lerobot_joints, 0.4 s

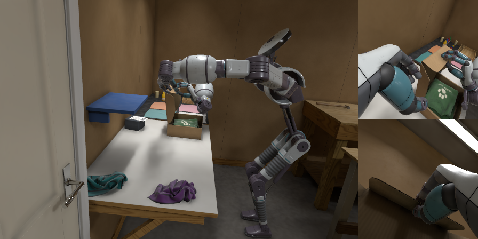R joints 120 17 -124 109 -38 -113 114, 770 64 1145, 100 -3 0, 0 -1 100, 0, tips 20 49 153, 27 67 155, 5 68 155. L joints -35 126 52 71 -14 71 152, 766 328 1191, -45 -54 -71, -77 64 0, 47, tips 21 -24 153, 30 -92 154, 6 -92 155. Torso joints 450. Base. Camera 645 1820 1509, 4 -95 -32, -100 -7 7
{"right_j1.pos": 120.4, "right_j2.pos": 16.9, "right_j3.pos": -123.8, "right_j4.pos": 109.5, "right_j5.pos": -38.1, "right_j6.pos": -112.9, "right_j7.pos": 114.5, "right_grip.pos": 0, "right_thumb_x.pos": 20.4, "right_thumb_y.pos": 49.5, "right_thumb_z.pos": 152.5, "right_index_x.pos": 27.3, "right_index_y.pos": 66.9, "right_index_z.pos": 154.8, "right_middle_x.pos": 5.0, "right_middle_y.pos": 67.7, "right_middle_z.pos": 154.8, "left_j1.pos": -35.2, "left_j2.pos": 126.5, "left_j3.pos": 51.9, "left_j4.pos": 71.1, "left_j5.pos": -13.7, "left_j6.pos": 71.2, "left_j7.pos": 152.4, "left_grip.pos": 40, "left_thumb_x.pos": 21.0, "left_thumb_y.pos": -24.1, "left_thumb_z.pos": 153.2, "left_index_x.pos": 30.1, "left_index_y.pos": -91.6, "left_index_z.pos": 154.3, "left_middle_x.pos": 6.2, "left_middle_y.pos": -91.8, "left_middle_z.pos": 154.5, "t1.pos": 449.9, "forward.pos": 0.0, "left.pos": 0.0, "turn_left.pos": 0.0}

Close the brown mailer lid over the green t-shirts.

{"right_j1.pos": 117.5, "right_j2.pos": 21.8, "right_j3.pos": -112.9, "right_j4.pos": 117.9, "right_j5.pos": -31.3, "right_j6.pos": -107.5, "right_j7.pos": 105.2, "right_grip.pos": 0, "right_thumb_x.pos": 20.4, "right_thumb_y.pos": 48.2, "right_thumb_z.pos": 152.6, "right_index_x.pos": 27.4, "right_index_y.pos": 68.1, "right_index_z.pos": 154.9, "right_middle_x.pos": 5.2, "right_middle_y.pos": 68.8, "right_middle_z.pos": 154.8, "left_j1.pos": -35.3, "left_j2.pos": 126.6, "left_j3.pos": 51.9, "left_j4.pos": 70.8, "left_j5.pos": -13.6, "left_j6.pos": 71.3, "left_j7.pos": 152.3, "left_grip.pos": 40, "left_thumb_x.pos": 21.2, "left_thumb_y.pos": -24.0, "left_thumb_z.pos": 153.2, "left_index_x.pos": 30.1, "left_index_y.pos": -90.8, "left_index_z.pos": 154.2, "left_middle_x.pos": 6.3, "left_middle_y.pos": -91.0, "left_middle_z.pos": 154.5, "t1.pos": 449.6, "forward.pos": 0.0, "left.pos": 0.0, "turn_left.pos": 0.0}
